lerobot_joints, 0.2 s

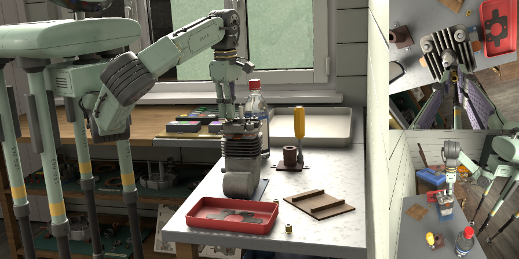R joints 33 115 -61 117 126 -102 -91, 512 203 234, 0 0 -100, 10 -100 0, 13. Torso joints 614. Base. Camera 1313 -813 536, -65 71 -26, 75 66 -8
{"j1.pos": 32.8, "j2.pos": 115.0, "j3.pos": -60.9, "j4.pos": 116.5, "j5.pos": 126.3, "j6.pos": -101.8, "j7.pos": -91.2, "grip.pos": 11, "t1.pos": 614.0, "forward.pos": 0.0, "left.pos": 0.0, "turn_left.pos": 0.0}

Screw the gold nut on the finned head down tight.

{"j1.pos": 33.9, "j2.pos": 116.5, "j3.pos": -61.4, "j4.pos": 116.6, "j5.pos": 126.9, "j6.pos": -100.8, "j7.pos": -63.4, "grip.pos": 7, "t1.pos": 614.3, "forward.pos": 0.0, "left.pos": 0.0, "turn_left.pos": 0.0}
